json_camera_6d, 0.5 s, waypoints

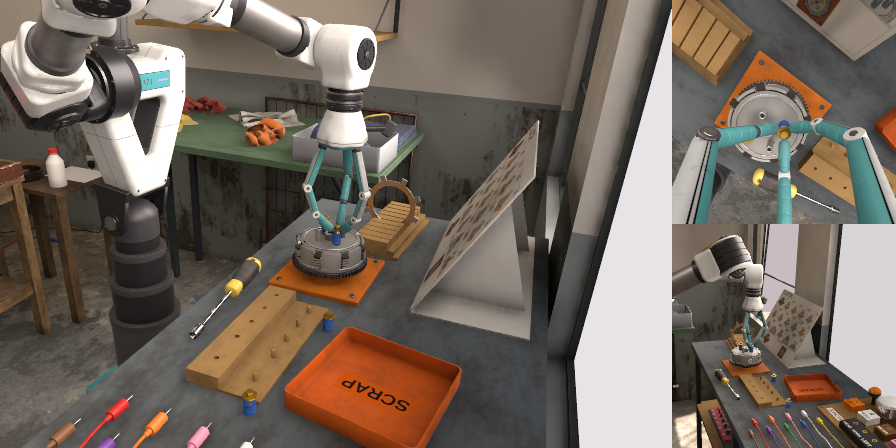R 3 1 924, -5 92 40, -26 37 -89, 16, tips 0 -15 199, 13 7 199, -12 8 199. Base. Camera 482, 4 -92 -40
{"arm": {"position": [0.003, 0.001, 0.924], "rotation": [0.965, 0.145, -0.220, -0.259, 0.375, -0.890], "gripper": 0.016, "thumb": [0.000, -0.015, 0.199], "index": [0.013, 0.007, 0.199], "middle": [-0.012, 0.008, 0.199]}, "base": [0.000, 0.000, 0.000]}

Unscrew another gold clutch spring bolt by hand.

{"arm": {"position": [0.004, 0.002, 0.924], "rotation": [0.958, 0.154, -0.244, -0.284, 0.370, -0.884], "gripper": 0.008, "thumb": [0.000, -0.010, 0.199], "index": [0.009, 0.005, 0.199], "middle": [-0.009, 0.006, 0.199]}, "base": [0.000, 0.000, 0.000]}
